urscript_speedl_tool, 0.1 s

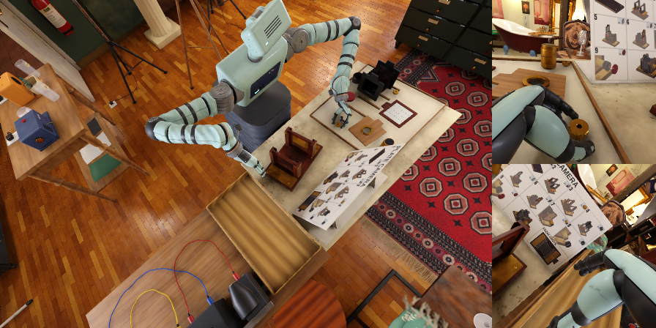R -129 783 340, 0 100 0, 77 0 -63, 81, tips 13 -10 103, 18 89 104, 3 90 105. L 273 1019 645, -50 63 -59, -76 0 64, 21, tips 12 -16 104, 13 -63 105, 5 -37 62. Base. Camera 1037, -18 89 41, 98 20 0

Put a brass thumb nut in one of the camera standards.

speedl(in_tool([0.000, 0.000, 0.000, 0.00, 0.00, 0.00]), a=5) # right
rq_move(0) # right
set_thumb([0.000, 0.000, 0.000]) # right
set_index([0.000, 0.000, 0.000]) # right
set_middle([0.000, 0.000, 0.000]) # right
speedl(in_tool([0.002, 0.002, -0.005, 0.02, -0.73, 0.00]), a=5) # left
rq_move(186) # left
set_thumb([0.000, 0.000, 0.000]) # left
set_index([0.000, 0.000, 0.000]) # left
set_middle([0.000, 0.000, 0.000]) # left
set_base([0.000, 0.000, 0.00])
